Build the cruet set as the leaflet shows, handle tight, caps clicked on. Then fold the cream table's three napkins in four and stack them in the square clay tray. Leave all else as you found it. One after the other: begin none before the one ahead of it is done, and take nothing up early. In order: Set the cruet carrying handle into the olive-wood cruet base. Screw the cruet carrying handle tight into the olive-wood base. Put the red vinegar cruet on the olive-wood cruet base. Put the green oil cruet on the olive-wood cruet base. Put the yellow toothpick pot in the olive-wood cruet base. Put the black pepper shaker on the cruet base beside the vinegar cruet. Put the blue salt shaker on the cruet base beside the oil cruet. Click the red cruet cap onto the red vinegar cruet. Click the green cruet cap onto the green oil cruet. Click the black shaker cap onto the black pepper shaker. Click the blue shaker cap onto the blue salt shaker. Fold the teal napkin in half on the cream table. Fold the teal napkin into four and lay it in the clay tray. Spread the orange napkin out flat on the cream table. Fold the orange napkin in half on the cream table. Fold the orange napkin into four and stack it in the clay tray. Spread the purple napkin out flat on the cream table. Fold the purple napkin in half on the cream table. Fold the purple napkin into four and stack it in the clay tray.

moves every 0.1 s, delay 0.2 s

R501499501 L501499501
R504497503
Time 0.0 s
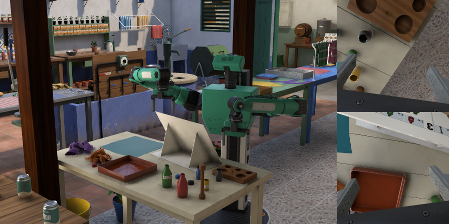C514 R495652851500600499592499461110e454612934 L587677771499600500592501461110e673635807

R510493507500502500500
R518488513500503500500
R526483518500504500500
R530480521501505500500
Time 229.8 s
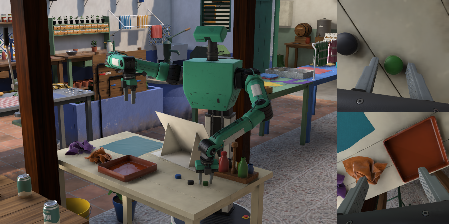C514 R449635842501600500553500415079e417587930 L550724763497596529599500511043e624637795

L501502500
hold
L501499501
hold
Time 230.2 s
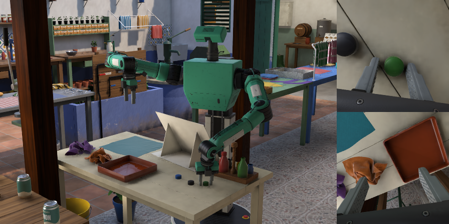C514 R449635842501600500553500415079e417587930 L550725763497596529599500511043e624638795

hold
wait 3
L501498500500500500493
L501498500500501500460
L501498501500501500463
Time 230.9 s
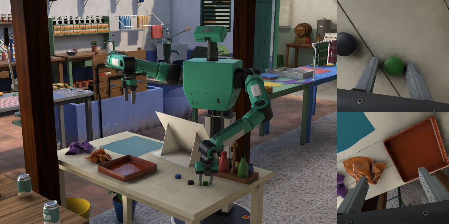C514 R449635842501600500553500415079e417587930 L550725763497596528599500511043e624638795

L501499501500500500500
hold
hold
hold
hold
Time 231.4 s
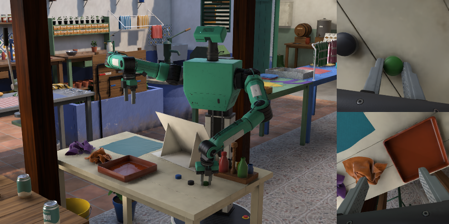C514 R449635842501600500553500415079e417587930 L550725763497596529599500510028e624638795

hold
L501492501
L501483501
L503473500
L506468500
L514466499
L521468499501500500500e520482497
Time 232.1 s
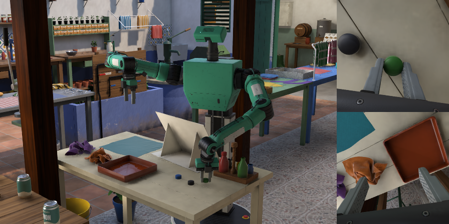C514 R449635842501600500553500415079e417587930 L550719763497596528599500510028e626635794

L527471498
L530472498
L532474498
L532475499
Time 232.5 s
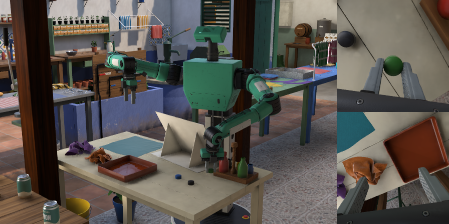C514 R449635842501600500553500415079e417587930 L557706762497596529599500511028e636627793

L533478501
L535481503
L537484505e530490507
L538487507e530489508
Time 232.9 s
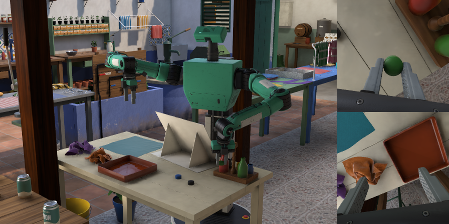C514 R449635842501600500553500415079e417587930 L570696762497596529599500511028e649622795

L538489509
L537491510
L534493512
L529497513
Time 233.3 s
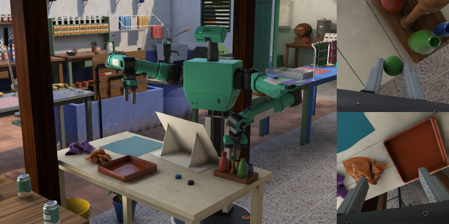C514 R449636842501600500553500415079e417587930 L586691764497596529599500510028e664617799

L520500513
L512502511
L505502507
hold
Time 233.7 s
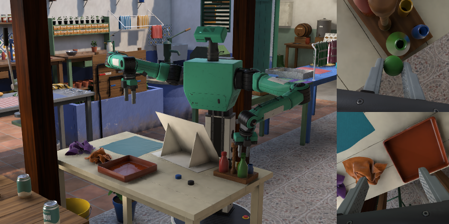C514 R449635842501600500553500415079e417587930 L598689769497596529599500511028e675617805

hold
hold
L500499503
L500500506
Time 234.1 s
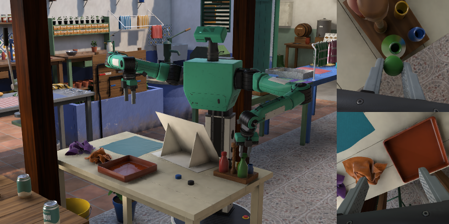C514 R449635842501600500553500415079e417587930 L599690771497596529599500510028e677617805

L500501509
L500501511
L500502512
L500502511
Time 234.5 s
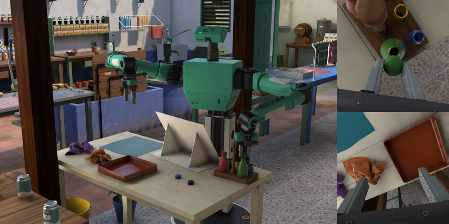C514 R449635842501600500553500415079e417587930 L599691773497596529599500510028e677617806

L500502508
L500502505
hold
hold
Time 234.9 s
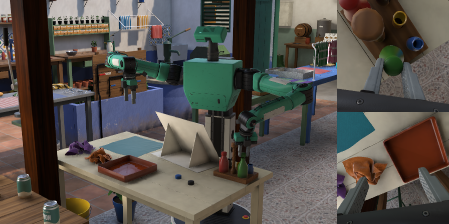C514 R449635842501600500553500415079e417587930 L599692777497596529599500510028e679618807

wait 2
L500501501
hold
L500502501
L501502500
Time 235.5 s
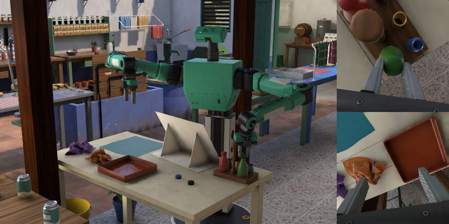C514 R449635842501600500553500415079e417587930 L598693777497596529599500510028e679618807

L501502501
L500501501
L500501501
L500502501
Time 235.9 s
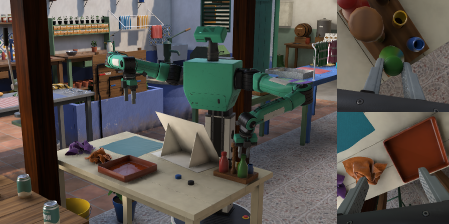C514 R449635842501600500553500415079e417587930 L599694777497596529599500510028e679618807

L501502501
L500499501
hold
hold
L501499501
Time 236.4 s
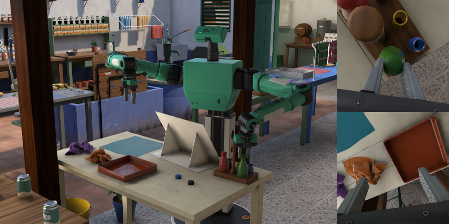C514 R449635842501600500553500415079e417587930 L598694777497596529599500510028e678619807

hold
hold
hold
L501498502
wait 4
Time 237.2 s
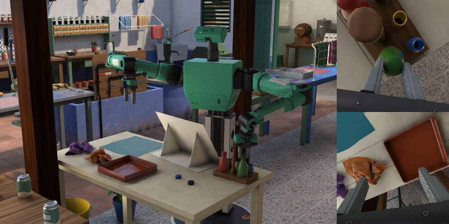C514 R449635842501600500553500415079e417587930 L599694777497596529599500510028e679619807

L501500501
L501501501
L501502501
L500499501
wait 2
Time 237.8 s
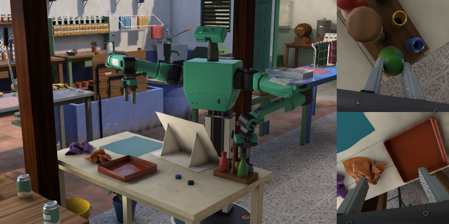C514 R449635842501600500553500415079e417587930 L599694777497596529599500510028e679619807

hold
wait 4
L500498501
hold
hold
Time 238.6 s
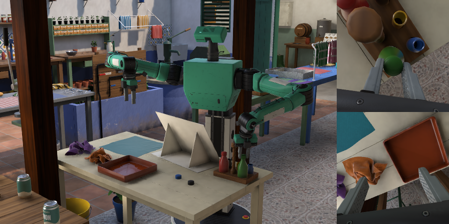C514 R449635842501600500553500415079e417587930 L599694777497596529599500510028e679619807

hold
L500501501
hold
L501501501
L501501500
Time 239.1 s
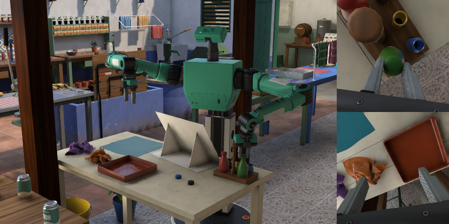C514 R449635842501600500553500415079e417587930 L599694777497596529599500510028e679619807

L501502501
L500501501
L500501501
L500501501
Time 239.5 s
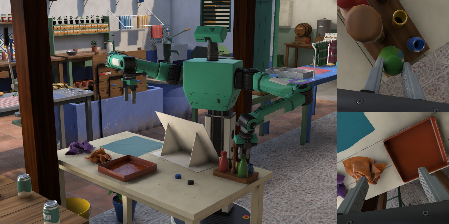C514 R449635842501600500553500415079e417587930 L599695777497596529599500510028e679619807

L500501501
L500501501
L501501501
L501501501
